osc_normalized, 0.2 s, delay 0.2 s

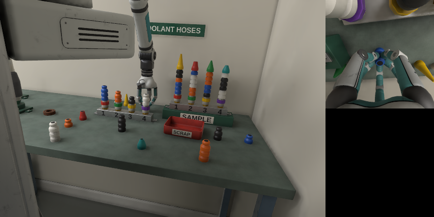R 567 318 907, 0 0 -100, 44 90 0, 17, tips 0 -15 146, 16 -5 147, 10 14 146, -11 14 147, -16 -6 146. Base. Camera -85 -428 1231, 68 65 -33, 70 -71 6

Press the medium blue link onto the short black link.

[-0.034, -0.007, 0.139, 0.000, 0.000, 0.000, 0.53, 0.000, 0.000, 0.000, 0.000, 0.000, 0.000, 0.000, 0.000, 0.000, 0.000, 0.000, 0.000, 0.000, 0.000, 0.000, 0.000, 0.000, 0.000]
